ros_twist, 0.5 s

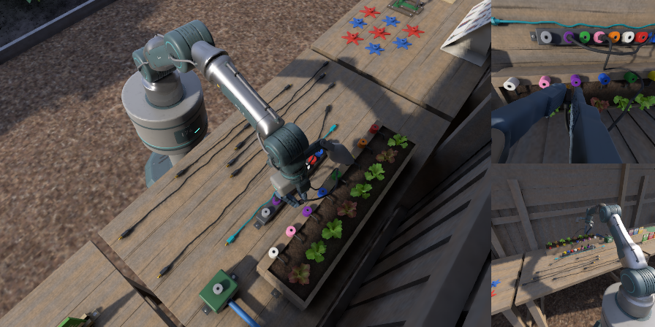R 781 -17 186, 24 14 -96, 17 97 18, 14. Base. Camera 944 -373 987, -38 34 -86, 68 73 -1

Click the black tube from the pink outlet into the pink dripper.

twist: {linear: {x: 0.037, y: -0.087, z: -0.055}, angular: {x: -0.08, y: -0.52, z: 0.38}}
gripper: {position: 0.009}
cmd_vel: {linear: {x: 0.000, y: 0.000}, angular: {z: 0.000}}
